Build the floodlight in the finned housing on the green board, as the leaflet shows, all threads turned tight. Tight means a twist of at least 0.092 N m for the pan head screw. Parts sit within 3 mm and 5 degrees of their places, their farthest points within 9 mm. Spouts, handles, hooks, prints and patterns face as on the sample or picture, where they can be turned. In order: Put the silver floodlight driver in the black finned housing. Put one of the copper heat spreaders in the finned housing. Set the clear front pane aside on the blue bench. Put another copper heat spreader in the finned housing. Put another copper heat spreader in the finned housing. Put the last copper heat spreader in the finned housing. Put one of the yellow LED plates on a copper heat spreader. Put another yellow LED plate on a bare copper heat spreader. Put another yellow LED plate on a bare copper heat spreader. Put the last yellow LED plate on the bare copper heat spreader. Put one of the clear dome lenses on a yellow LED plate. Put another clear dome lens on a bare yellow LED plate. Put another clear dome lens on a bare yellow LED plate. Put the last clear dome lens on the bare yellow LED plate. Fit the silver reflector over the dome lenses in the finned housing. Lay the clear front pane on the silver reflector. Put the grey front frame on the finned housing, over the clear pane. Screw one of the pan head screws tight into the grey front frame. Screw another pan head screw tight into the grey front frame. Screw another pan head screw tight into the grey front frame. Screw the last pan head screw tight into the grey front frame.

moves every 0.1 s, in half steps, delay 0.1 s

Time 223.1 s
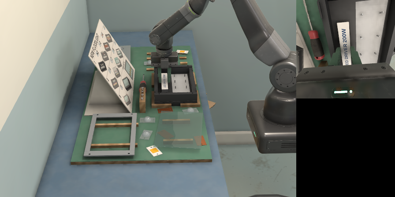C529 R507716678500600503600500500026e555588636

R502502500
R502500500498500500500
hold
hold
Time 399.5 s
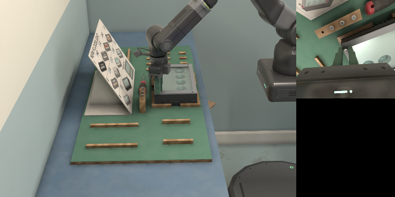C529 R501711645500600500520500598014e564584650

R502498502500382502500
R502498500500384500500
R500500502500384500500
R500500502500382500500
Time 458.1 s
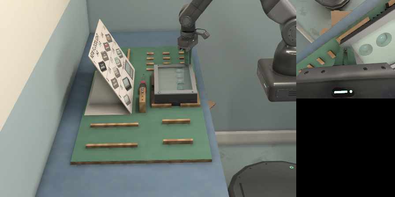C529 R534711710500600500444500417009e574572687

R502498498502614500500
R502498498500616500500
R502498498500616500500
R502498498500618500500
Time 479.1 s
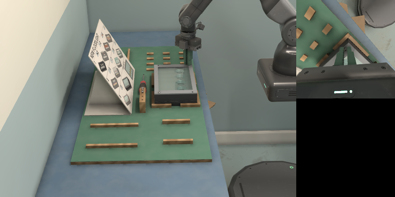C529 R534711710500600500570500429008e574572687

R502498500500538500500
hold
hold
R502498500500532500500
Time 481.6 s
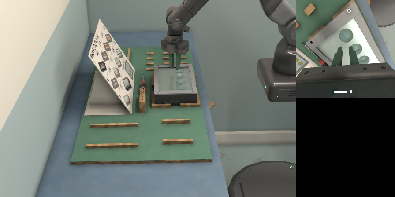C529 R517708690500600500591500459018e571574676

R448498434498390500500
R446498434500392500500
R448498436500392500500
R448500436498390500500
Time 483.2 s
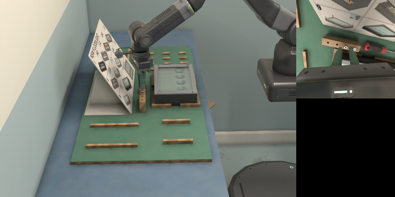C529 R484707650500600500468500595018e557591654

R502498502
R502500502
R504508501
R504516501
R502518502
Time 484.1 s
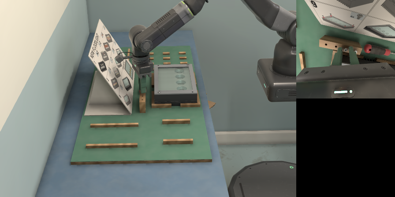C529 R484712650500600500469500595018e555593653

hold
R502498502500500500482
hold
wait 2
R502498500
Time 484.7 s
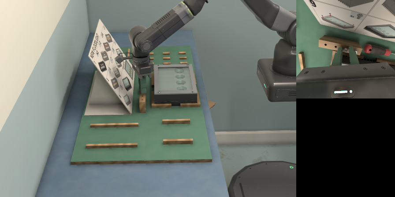C529 R484713650500600500469500595012e555594653

hold
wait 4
R503498504
hold
hold
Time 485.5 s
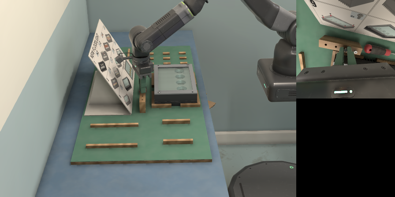C529 R484713650500600500469500595009e555594653

hold
R504484501
R508470501500496500500
R518474499500474500500
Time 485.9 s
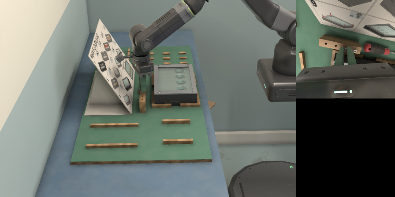C529 R485711651500600500468500595009e555593653

R528488497500446500500
R544494496500420500500
R556492496500402500500
R564492495500394500500
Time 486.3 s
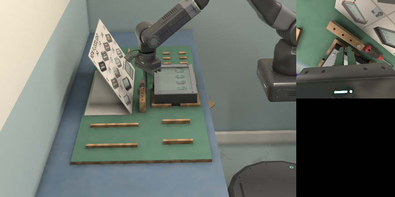C529 R492708650500600500428500570009e560588653

R564492495500390500500
R562492495500390500500
R562492495500390500500
R564494495500390498500
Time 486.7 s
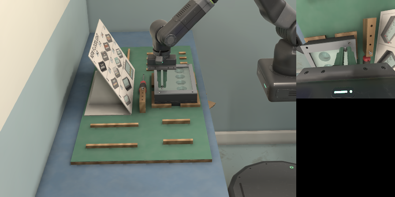C529 R506707648500600500400500493009e568580652

R564494495500390498500
R562492495500390500500
R564492495500390500500
R564492495500392500500
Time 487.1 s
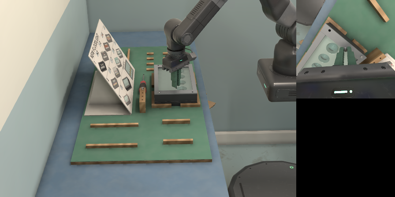C529 R520705647500600501439500421009e575574652

R560494494500394500500
R550494497500408500500
R538498497500428498500
R524508500500456498500
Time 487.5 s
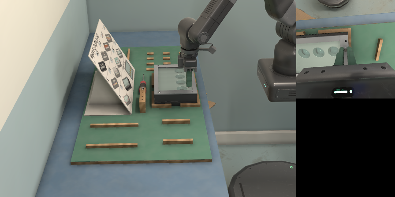C529 R532704646500600501508501400009e583569651

R514518500500482500500
R508514501
hold
R502498502498500500500
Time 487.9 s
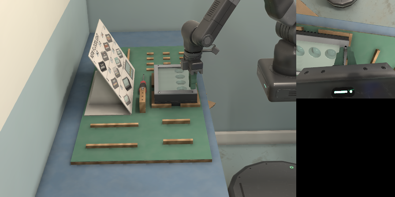C529 R534707646500600501522501402009e583570650

hold
hold
R500504500
R500508500
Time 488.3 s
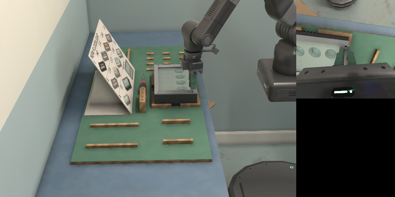C529 R534707646500600500522500402009e583569650

R502510500
R502508502
R502508502
R502508502
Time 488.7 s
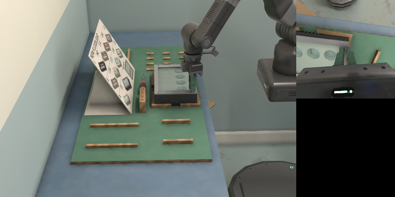C529 R534709646500600500522500402009e581571650

hold
hold
hold
R502500500500530500500
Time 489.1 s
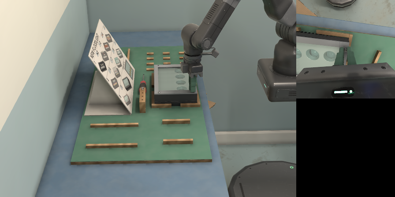C529 R534710646500600500522500402009e580571649

R502502500500562500500
R502500502500588500500
R500498502500606500500
R500498500500614500500
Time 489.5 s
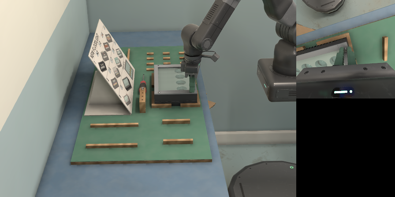C529 R534711646500600500470500405009e580572649

R500498500500616500500
R502498500502616500500
R500498500500616500500
R500498500500616500500
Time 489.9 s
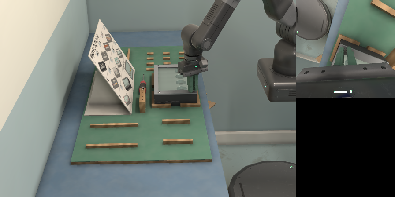C529 R534711646500600500407501463009e580572649

R500498500500618500500
R500498500500616500500
R500498500500616500500
R500498500500616500500
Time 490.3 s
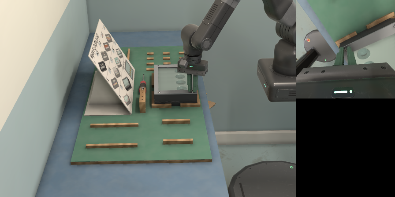C529 R534711646501600500413501549009e580572649

R500498500500616500500
R500498500500616502500
R500498500500616502500
R500498500500616500500
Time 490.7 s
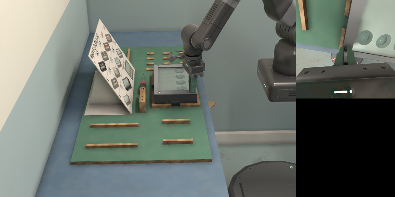C529 R534711646501600500483500599009e580572649

R500498500500618500500
R500498500500618500500
R500498500500616500500
R500498500500616502500
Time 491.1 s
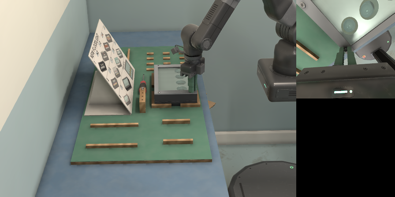C529 R534711646501600500566500575009e580572649

R500498500500616502500
R500498500500616500500
R500498502500616500500
R500498502500616502500
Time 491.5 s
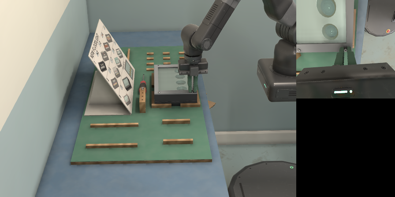C529 R534711646501600500600499496009e580572649

R500498502500614500500
R500498502500596500500
R500498500500574502510
R500498500500542502505
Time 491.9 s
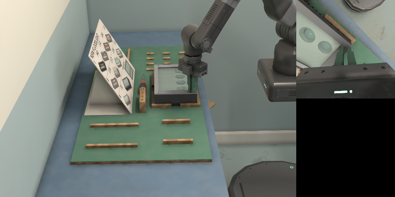C529 R534711646500600500568499427009e580572649

hold
hold
R502498502500494500500
R504498501500470500500
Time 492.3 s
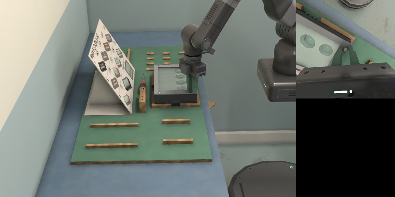C529 R534711645500600500559500419015e580572649

R504500501500440500500
R504500501500412500500
R502498502500394500500
R502498502500386500500
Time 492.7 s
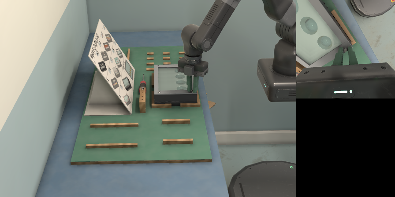C529 R534711645500600500591500459014e580572649

R502498502500382500500
R502500502500382500500
R502500502500384500500
R502498502500384500500
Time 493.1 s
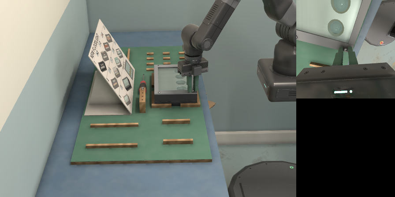C529 R534711646500600500589500546014e580572649

R502498502500382500500
R502498502500382500500
R502498500500384500500
R502498500500384500500
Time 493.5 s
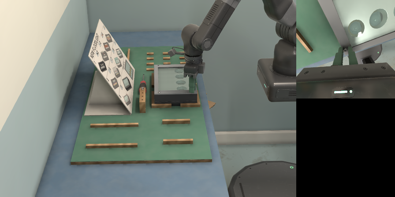C529 R534711646500600500520500598014e580572649

R502500502500384500500
R500500502500384500500
R500498502500382500500
R502498502500382500500
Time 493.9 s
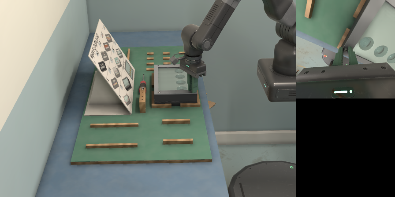C529 R534711646500600500436500577014e580572649

R502498502500384500500
R502498500500384500500
R502498500500384500500
R502500502500382500500
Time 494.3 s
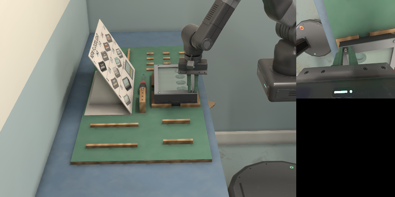C529 R534711645500600500400500499014e580572649

R502500502500382500500
R502498502500384500500
R502498502500384500500
R502498502500384500500
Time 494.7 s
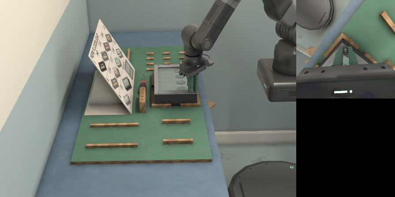C529 R534711646500600501438501421014e580572649

R500498500498386500500
R500498500498402500500
R502498502500426500486
R502500502500458500500
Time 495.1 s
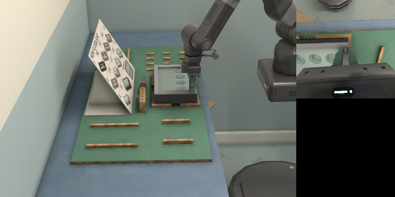C529 R534711646500600500512500401014e580572649

hold
R502498502
hold
hold
hold
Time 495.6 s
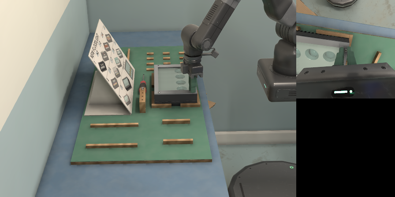C529 R534711646500600500524500403009e580572649

hold
R502498502500530500500
R502498502500562500500
R502498502500588500500
R502498502500608500500
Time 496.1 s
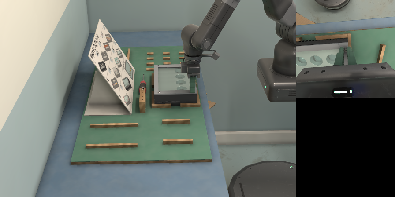C529 R534711646500600500492500400009e580572649

R502498502500616500500
R502498502502616500500
R502498502502616500500
R502498500500616500500
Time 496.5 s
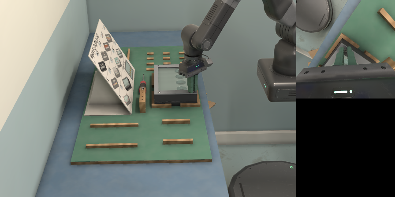C529 R534711646500600500418500442009e580572649

R502498500500618500500
R502498500500618500500
R502498500500616500500
R502498500500616500500
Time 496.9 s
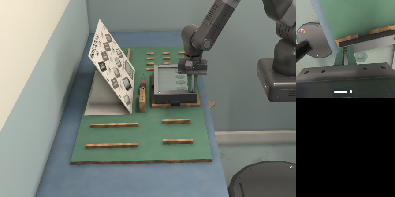C529 R534711646500600500404500528009e580572649

R502498500500616500500
R502498500500618500500
R502498500500618500500
R502498500500616500500
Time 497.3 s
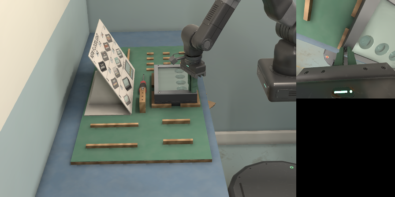C529 R534711646500600500461500592009e580572649

R502498502500616500500
R502498502500616500500
R502498502500618500500
R502498502500618500500
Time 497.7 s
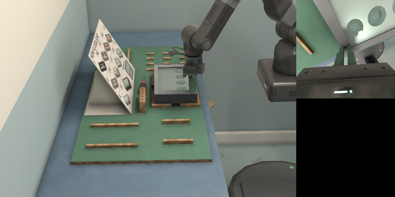C529 R534711646500600500547500588009e580572649

R502498502500616500500
R502498502500616500500
R502498502500618500500
R502498502500618500500
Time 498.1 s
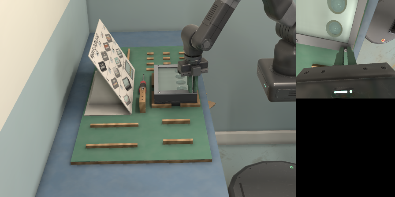C529 R534711646500600500598500518009e580572649

R502498502500616500500
R502498502500612500500
R502498502500596500500
R502498502500576500510
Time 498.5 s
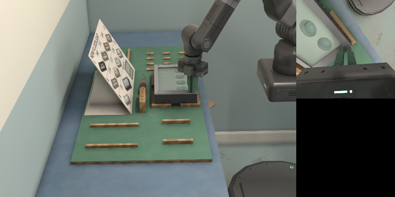C529 R534711646500600500578500437009e580572649

R502498502500542500505
R502498502500514500500
hold
R502498502500494500500
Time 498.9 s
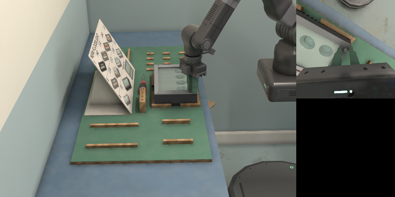C529 R534711646500600500558500419019e580572649

R502498502500468500500
R502498502500440500500
R502498500500412500500
R502498500500394500500
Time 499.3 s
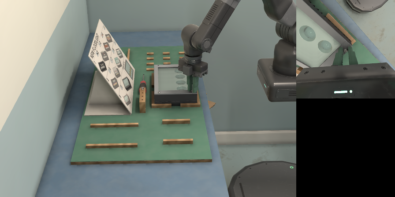C529 R534711646500600500581500442014e580572649

R502500502500386500500
R502500502500384500500
R502498502498382500500
R502498502498382500500
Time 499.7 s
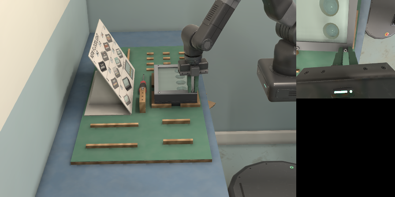C529 R534711646500600500597500525014e580572649

R502498502500384500500
R502498500500384500500
R502498500500382500500
R500500502500382500500
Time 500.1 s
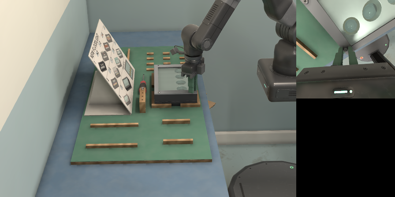C529 R534711645500600500541500591014e580572649

R502500502500384500500
R502498502500384500500
R502498502498384500500
R502498502498384500500
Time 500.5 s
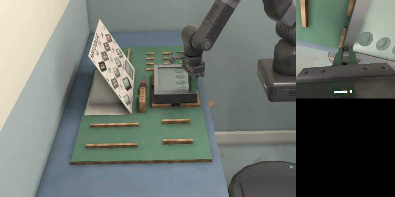C529 R534711646501600500455500589014e580572649

R500498502500382500500
R502498500500382500500
R502500500500384500500
R502500502500384502500
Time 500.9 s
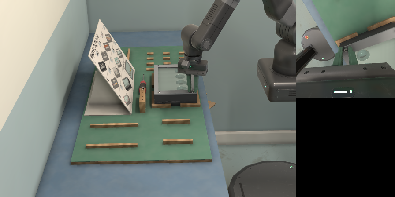C529 R534711646501600500402501521014e580572649

R502498502500382500500
R502498502500382500500
R500498500498384500500
R502498502498384500500
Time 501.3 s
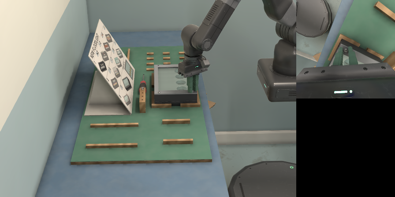C529 R534711646500600500423501436014e580572649

R502498502500384500500
R502498502500386500500
R502500500500402500500
R500500502498426500486
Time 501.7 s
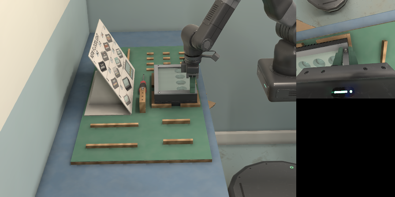C529 R534711646501600500498500400014e580572649

R502498502498458500500
R502498502
hold
hold
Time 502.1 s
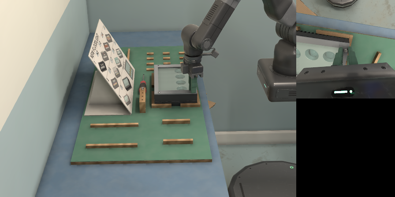C529 R534711646500600500524500403009e580572649

hold
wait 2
R502498502500530500500
R502498502502562500500
R502498502502588500500
